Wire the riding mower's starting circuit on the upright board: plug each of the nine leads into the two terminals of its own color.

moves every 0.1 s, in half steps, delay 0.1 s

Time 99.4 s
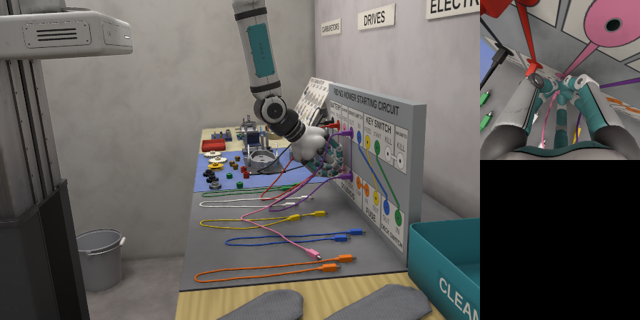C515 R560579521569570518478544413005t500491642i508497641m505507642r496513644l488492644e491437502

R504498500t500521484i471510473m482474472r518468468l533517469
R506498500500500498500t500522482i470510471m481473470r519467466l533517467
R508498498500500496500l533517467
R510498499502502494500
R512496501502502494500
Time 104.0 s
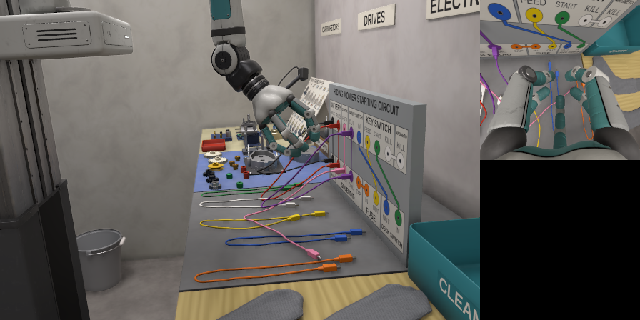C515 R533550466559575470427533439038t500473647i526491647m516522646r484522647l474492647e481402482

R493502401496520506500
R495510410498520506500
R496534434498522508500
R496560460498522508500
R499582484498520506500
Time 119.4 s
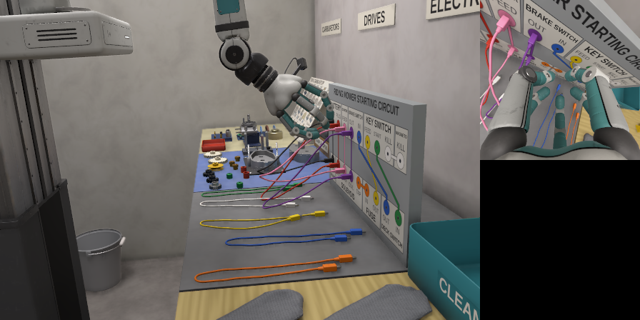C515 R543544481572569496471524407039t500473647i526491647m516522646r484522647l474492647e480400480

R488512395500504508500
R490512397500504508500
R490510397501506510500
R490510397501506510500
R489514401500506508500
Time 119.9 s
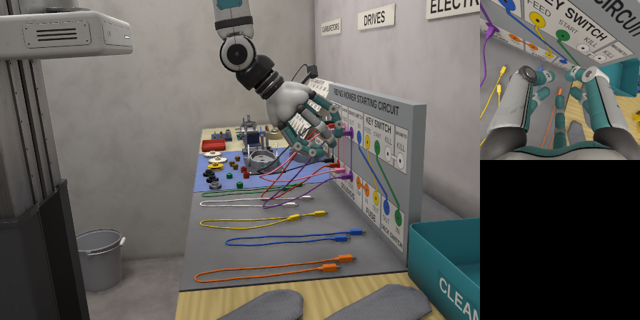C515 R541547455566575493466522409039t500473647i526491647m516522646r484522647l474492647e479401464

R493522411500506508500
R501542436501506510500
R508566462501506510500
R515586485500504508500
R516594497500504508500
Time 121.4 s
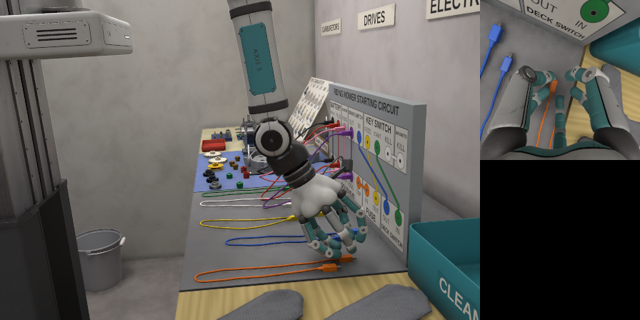C515 R546593435552585488454516413039t500473647i526491647m516522646r484522647l474492647e490441450

hold
hold
R500498502
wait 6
R500506498502508500500
R502516496502512500500
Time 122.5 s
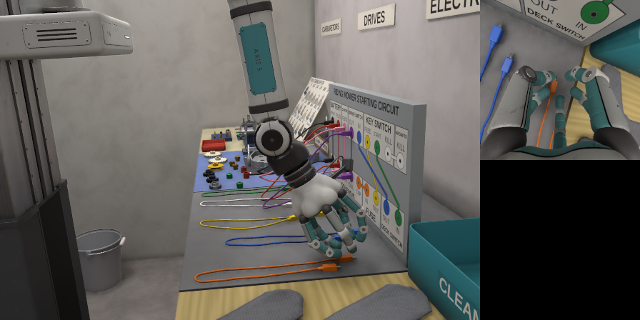C515 R546593435551585487452516414039t500473647i526491647m516522646r484522647l474492647e491441450

R502520498500508500500
R500516500498502498500
R498508500498488496500
R496504502500476492500
R496500502501470490500
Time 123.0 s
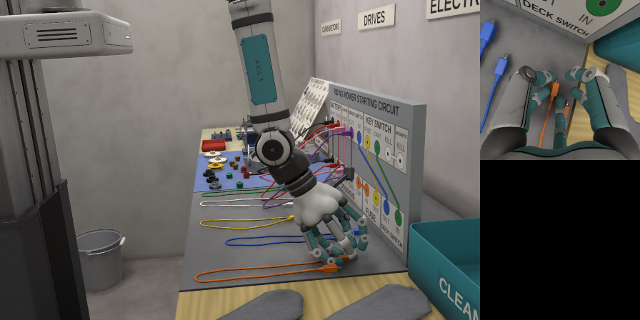C515 R547597435554583490457517411038t500473647i526491647m516522646r484522647l474492647e490446449

R496498502499470490500
R496498500499470490500
R496498500500472492500
R498500500500482494500
R498500500
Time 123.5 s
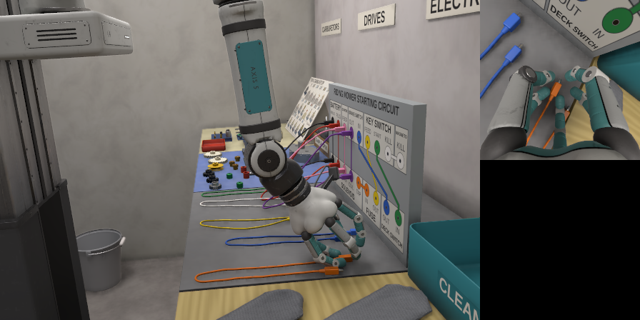C515 R547597435561579504482519404038t500473647i526491647m516522646r485521646l475492646e488448442

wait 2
Rl499500500
Rt500502500i498501500m499499500r500499500l501501500
R500500502t500506500i495502500m497496500r502496500l504502500
R500502502t500509500i492503500m495493500r504493500l508503500
R500504500t500505500m494492500r505492500l509503500
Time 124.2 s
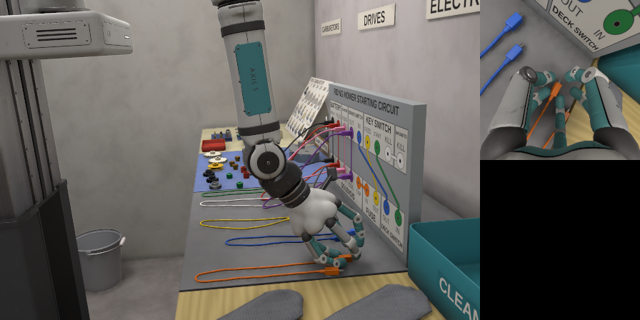C515 R547597436562579504482519404035t500475647i524492647m515521646r486521646l476492646e488448442

Rt500506500i495502500m497496500r501499500l502500500
R498502500i495502500m497496500r498502500l497500500
R498502500t500506497i492503496m496494496r504492496l508504496
Rt500512492i482506488m489485488r510483489l519508489
R498496500t500518488i475508481m485479481r515476482l527511482
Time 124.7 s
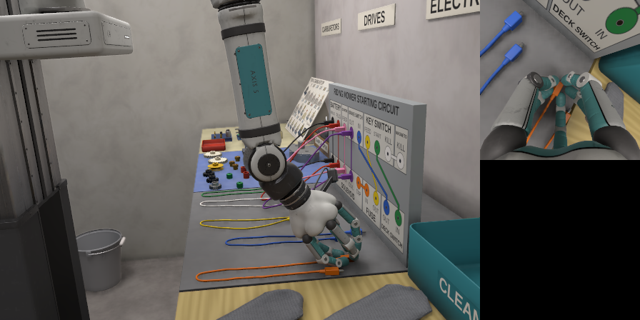C515 R547598436562579504482519404015t500486645i513496645m508511645r491516645l484492645e488450442

R500480500t500514490i480506485m488483485r512478483
R498462500t500515489i479507483m487482483r513476480l524514479
R498444500l524514479
R498436500
R498458502t500509494i486504490m491487489r508481487l518512486
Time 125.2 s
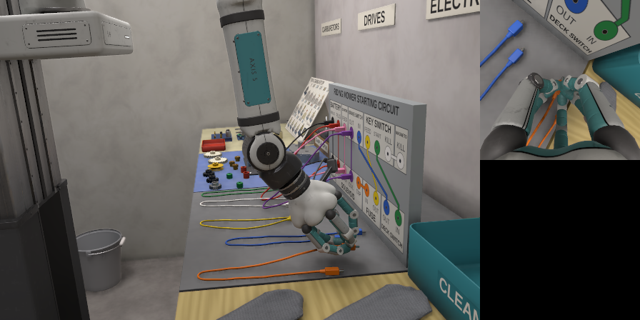C515 R547589435562579504482519404005t500491642i508498641m505508641r496513643l489492643e487439442

R498486502t500507495i488504491m492489491r506483489l516511488
hold
Rt500508495
hold
R487486509502500500500
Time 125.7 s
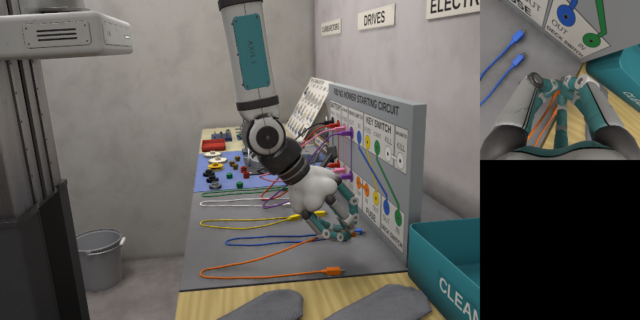C515 R547586436562579504482519404006t500490642i508497641m505508641r496513644l489492644e487437442

R473468523504500498500
R460450536506502498500
R449440547506502496500
R453440560508502496500t500509494i486504490m491487490r507481487l517512487
R462444568508502496500t500512492i484505487m490485487r509478484l520513483
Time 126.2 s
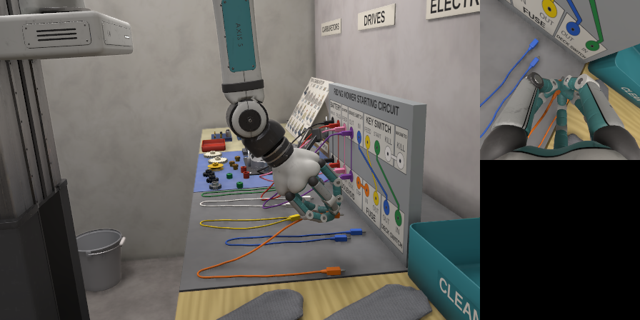C515 R537575445563577507481524405006t500490642i508497641m505508641r496513644l489492644e485424446

R478450579508504496500t500514491i481506485m488483484r511476481l523514481
R487456587508504496500t500515490i480507483m487482483r511475480l524515479
R497464590508502496500t500514490
R505472586508502496500
R522488579510502497500t500511492i483505487m489485487r509478484l521513483
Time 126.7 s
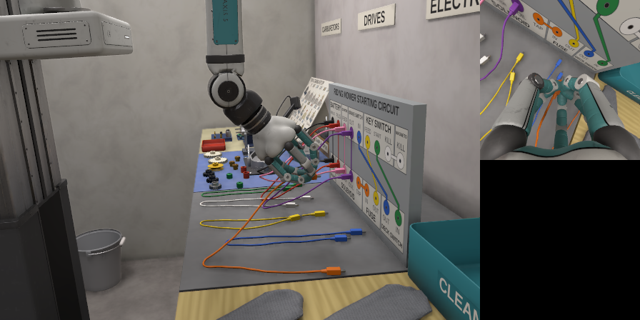C515 R533563467566575511479532407005t500491642i508498641m505507641r496513643l489492644e486414464

R542508572510502497500t500507495i488504492m492489491r505482489l516512488
R557526565508502496500
R561536561508502496500r506482488
R557546551508502496500t500510493i485505489m491486488r508479485l519513485
R552558537508502496500t500513492i482506486m489484486r510477482l522514482
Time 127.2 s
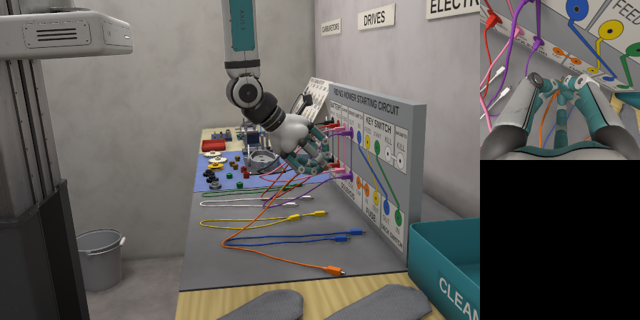C515 R547568487568572515478540411006t500490642i508497641m505508641r495513644l489492644e492424478

R547554523506502498500t500515490i480507483m487482483r511475479l524515479
R543538512504502498500
R536520506t500514490i480506484r511475480
R522506501r512476480l524514479
R512498499t500511493i484505488m490485487r510479484l521512484
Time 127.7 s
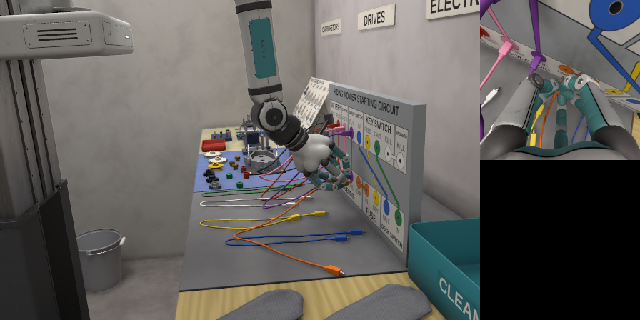C515 R559579492569570517477544413005t500491642i508498641m505508641r496513643l489492644e494436481

Rt500507495i489503492m493489491r507484488l516510488
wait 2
Rm492489491r507483488
Ri488504491l516511488
R498498496
hold
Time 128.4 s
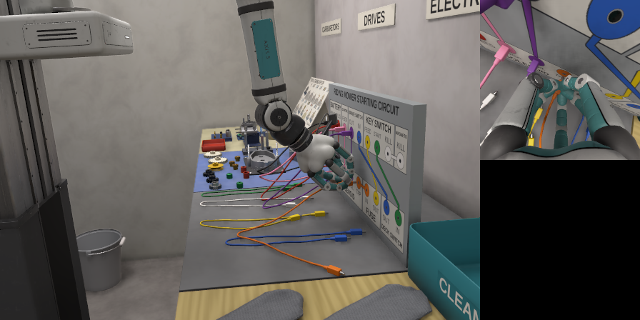C515 R560579492569570517477544413006t500490642i508497641m505507641r496513643l489492644e494436481

hold
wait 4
R500498500500498498500
R502498500
R504498500502498498500
R508498500
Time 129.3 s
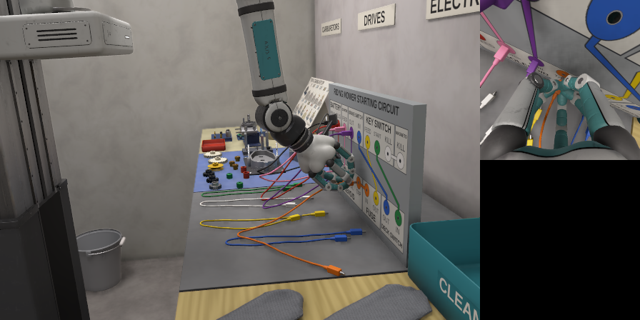C515 R561579492570569518479544413006t500490642i508497641m505507641r496513643l489492644e494437480

R508498498
R506498498
Rt500509494i486505490m491488490r508482487l518511486
Rt500511493i484505488m490485487r510479484l521512484
Rt500513491i481506485m488483484r512477481l523513481
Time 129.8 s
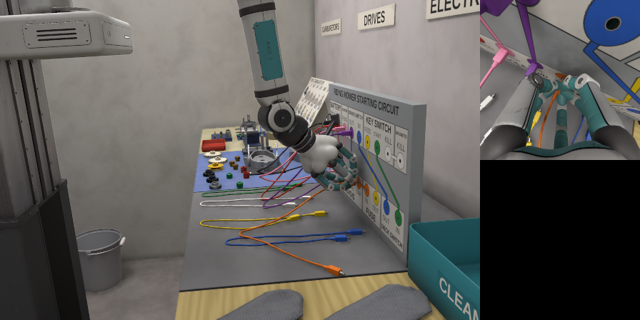C515 R562580492570569519479544413006t500491642i508497641m505507641r496513643l489492644e495437480

Rt500514490i480507484m487482483r512476480l524514479
R504496498
R506496498
R508496498
hold
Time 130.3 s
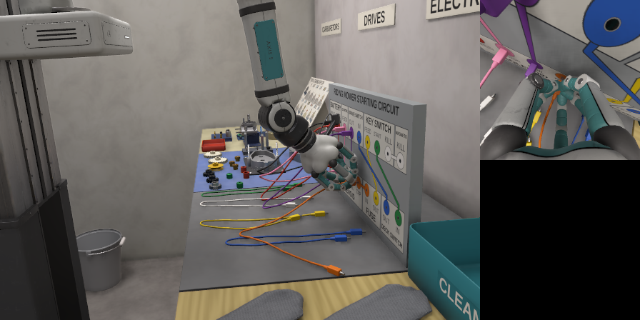C515 R562580492570569519479544413005t500491641i508498640m505508641r496513643l489492643e495437480

hold
Rt500517487i476507479m485478478r515473475l528515474
R506498500500502496500t500520484i473509474m483476473r517470469l532517469
R508498500500502494500i472509474m482475473r517469469l532517468
R510498501500502494500t500520484m482475473
R512496501500502494500i472508474m482475472r517469469
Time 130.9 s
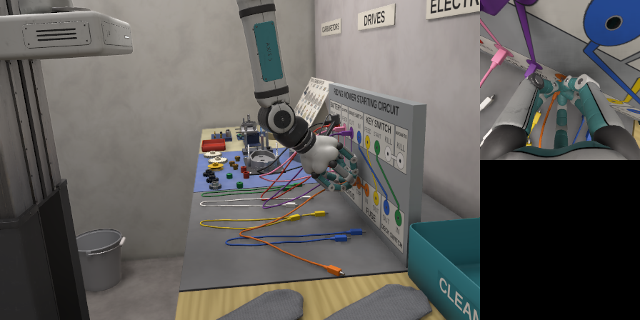C515 R563580492571568518479545413004t500492641i507498640m505507641r496513643l489492643e495438480

R514496501500500494500
R516498501500500494500
R518496501
R520496501
R524496501500500496500
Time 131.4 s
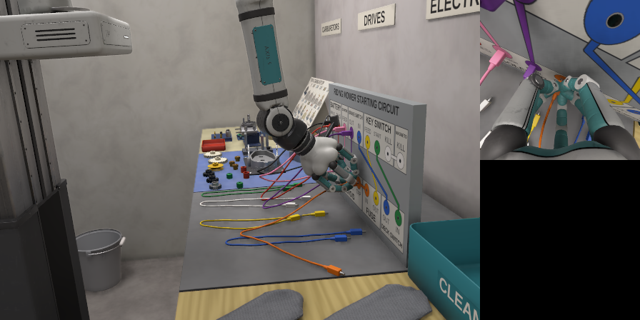C515 R563580492573566518479545413004t500492641i507498640m505507641r496513643l489492643e495439481

R524496501
R526496501
R522494501501502490500
R510494501501504484500i473508474
R508494498
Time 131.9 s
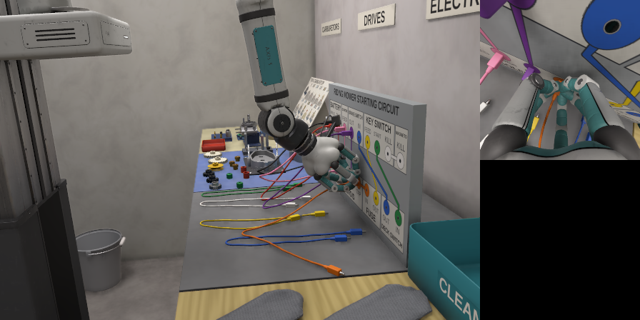C515 R564580492575564517480546413004t500492641i507499640m504508641r496513643l489492643e495441481

R506494498500500494500
R508494498500500496500
hold
hold
R502492498t500516487i476507478m485478477r516472473l529515472
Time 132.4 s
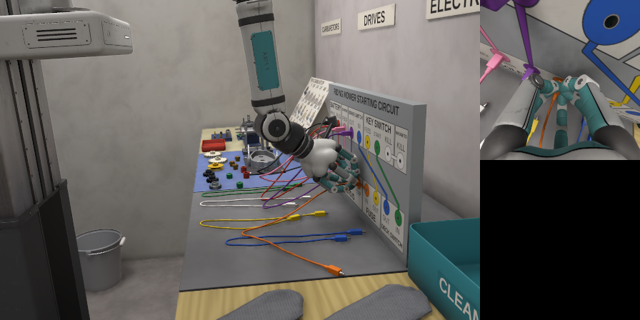C515 R564580492577561517481547414004t500492641i507499640m504507641r496513643l489492643e495442481

R498492498t500503496i491502492m494490491r507485488l515509488
Rt500487504i511496504m507508503r494503501l494501500
Rt500481506i518494507m511515506r489510504l486499504
R498494498m510514506r488510504l484499504
R498492498i518494506r488509503l485500503
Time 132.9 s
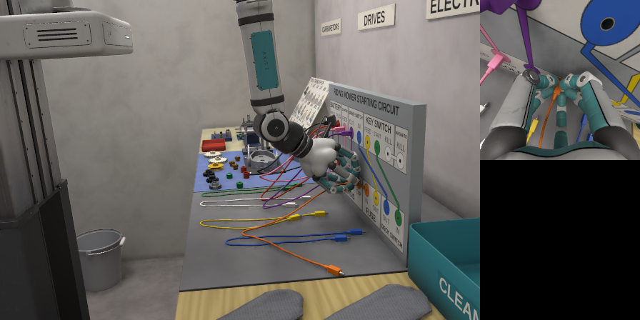C515 R564579492578561517482547414025t500478645i513496642m511516644r490518645l481491645e495441481

R500490498i518494505r495503501l494500501
R496488496i518494505r499500500l500501500
R488482493i517494505
R480476493500502500500i515495504
R464470494500508504500i511496503r501499500
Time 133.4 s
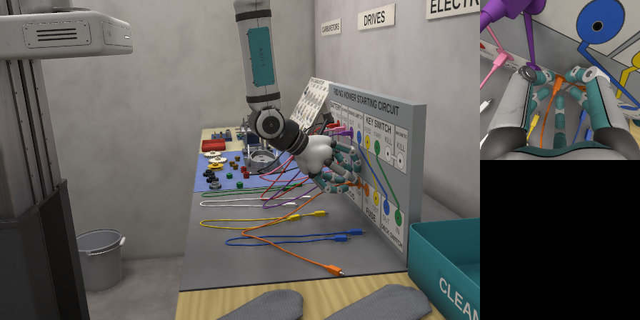C515 R561576491578560516481547414039t500473647i531490648m515522647r483523647l474492647e495437481

R448466493498514506500i504499501
R441468483496522508500i494502499
R442476465495526510500i491503498
R457492442495528512500i492503498
R474506418495528512500
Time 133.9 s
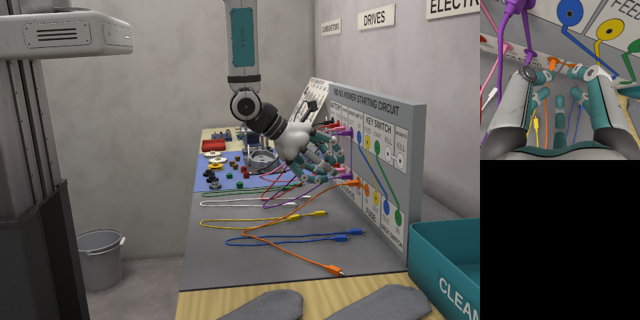C515 R548570485575566501463543417038t500473647i529491648m515522647r484522647l474492647e492427484

R485514407495528510500
R485518405495528510500i499500500
R485518405495528512500i499500500
R485516405495528512500
R485516405495528512500
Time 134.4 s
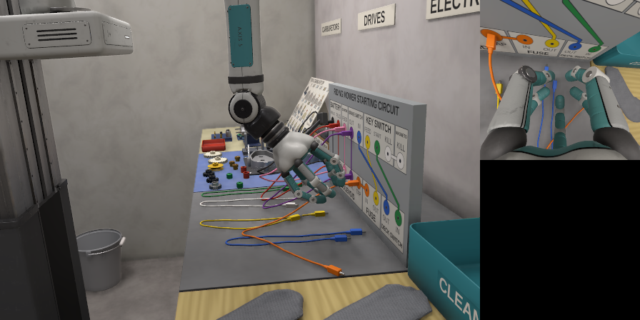C515 R543575457564574477436533430038t500473647i526492647m515522647r484522647l474492647e492427472

R485516405495528510500
R485518405495528510500
R485520407495528512500
R488524417495526512500
R490534431495524510500
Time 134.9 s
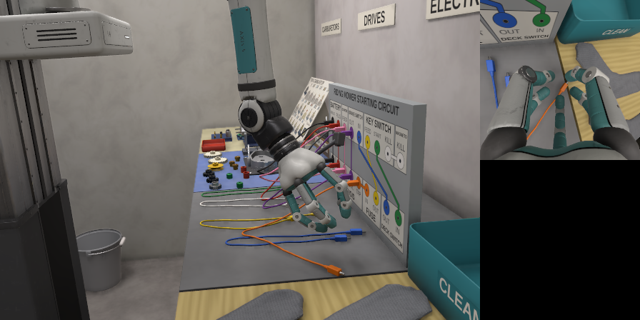C515 R540581431548578460418523448038t500473647i526492647m515522647r484522647l474492647e492432460

R492546456496518508500
R495550478498512504500
R496540494
R496524500
R498508500
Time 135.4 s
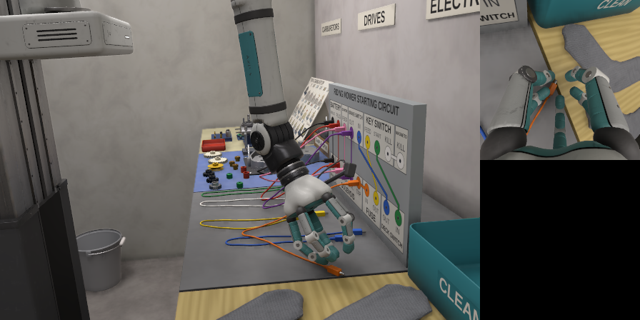C515 R539592424540579454412519456038t500473647i526492647m515522647r484522647l474492647e493443458

hold
R500498500
hold
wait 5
R498506500
R496516500498500500500
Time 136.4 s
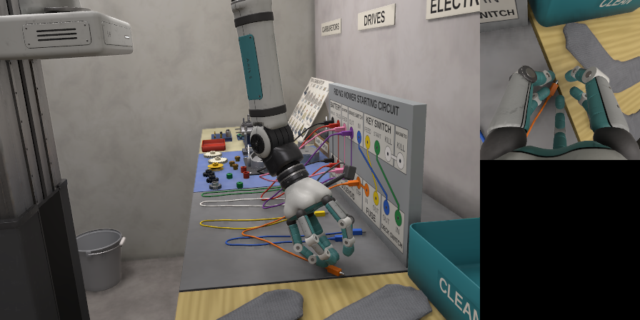C515 R539593424541579454412520456038t500473647i526492647m515522647r484522647l474492647e493444458

R496518500
R498516500
R500510500
hold
hold
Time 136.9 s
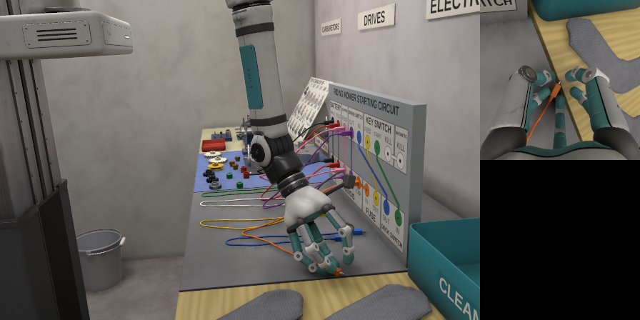C515 R539597424540579453412519456038t500473647i526492647m515522647r485522646l475492646e493448458

R498500498
Rl499500500
hold
R498500500t500503500i498500500m499499500r500499500l501500500
R498502500t500506500i495502500m497496500r503496500l505502500
R498504500t500509500i492503500m495493500r505493500l508503500
Rt500506500i495502500r505492501l509503501
R500502498t500506500i494502500r502496501l501501501
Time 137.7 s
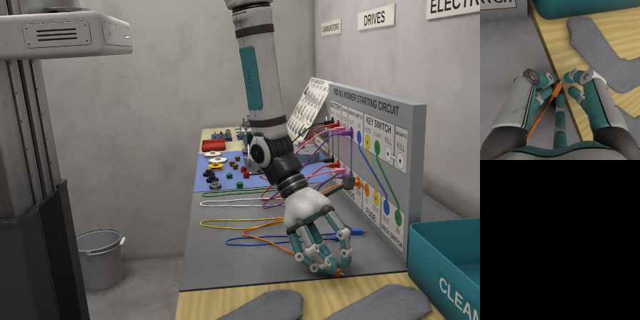C515 R538598424540579453412519456024t500481647i520494647m512517647r489517647l481493647e493449458

R500504498t500502499i498500499r500498499l501502499
Rt500507496i490503495m495493495r504492494l508505494
Rt500512492i483505489m490485489r509485489l516508489
R498496500t500517489i476508483m486480483r513478483l524511483
R498480500t500516489i477507482m486481482r513475480l525512480
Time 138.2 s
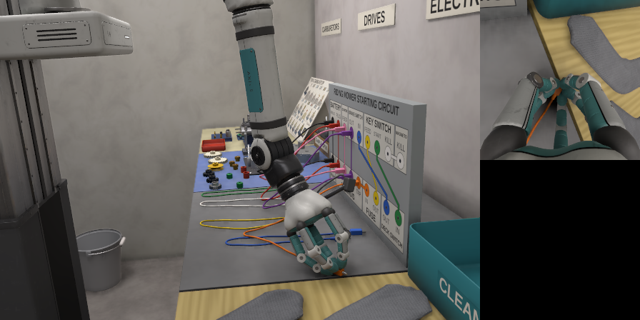C515 R539598424540579453412519456007t500490642i509497641m506508641r496514644l488492643e493449458

R498462500t500515489i479507483m487482483r512475479l524513480
R498444500r512476480
R498436500t500510494i486505490m491488490r507481487l518512487
R498458500t500508496i488504492m492489492r506483489l515511489
R498486500
